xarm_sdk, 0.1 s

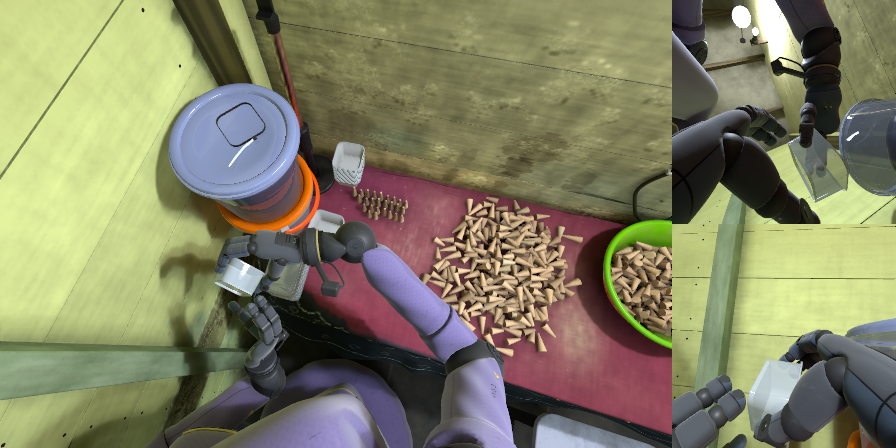R 427 -126 287, -3 86 -50, 67 39 63, 59, tips 17 2 105, 26 77 106, 7 77 106. L 384 -103 250, 86 9 51, 39 53 -75, 83, tips 17 11 104, 26 -92 106, 7 -92 106. Camera 222 -247 856, 34 -10 -94, -47 -88 -7
right.set_servo_cartesian([426.7, -126.1, 287.0, 128.7, -36.1, 156.5])
right.set_gripper_position(612)
right.move_thumb(17.1, 1.6, 105.4)
right.move_index(26.3, 76.6, 106.4)
right.move_middle(7.2, 76.6, 106.4)
left.set_servo_cartesian([383.6, -102.6, 249.7, -55.8, 25.0, -68.1])
left.set_gripper_position(850)
left.move_thumb(16.5, 10.8, 103.8)
left.move_index(26.3, -91.8, 106.4)
left.move_middle(7.2, -91.8, 106.4)

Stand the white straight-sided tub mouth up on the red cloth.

right.set_servo_cartesian([419.7, -145.5, 276.1, 131.0, -32.6, 155.2])
right.set_gripper_position(460)
right.move_thumb(16.8, 5.2, 105.7)
right.move_index(26.3, 73.5, 106.4)
right.move_middle(7.2, 75.0, 106.4)
left.set_servo_cartesian([370.1, -104.1, 241.5, -55.7, 25.0, -68.0])
left.move_thumb(16.6, 10.9, 103.7)
left.move_index(26.3, -93.0, 106.3)
left.move_middle(7.2, -91.5, 106.3)
